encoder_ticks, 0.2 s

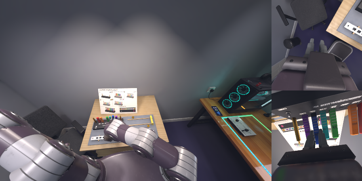R joints -58 77 19 66 67 -54 -18, 488 176 110, 89 1 -45, -1 100 1, 17. L joints 60 12 44 121 1 -19 -46, 221 466 214, 18 32 -93, 28 -92 -27, 22. Torso joints 902. Base. Camera 23 -4 932, 72 -7 -70, -9 -100 0
1391,2929,2260,2797,2809,1428,1843,17,2726,2189,2544,3424,2061,1833,1527,22,902,0,0,2048

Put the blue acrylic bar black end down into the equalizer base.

1391,2942,2258,2786,2808,1429,1843,0,2726,2189,2544,3424,2061,1833,1527,22,902,0,0,2048
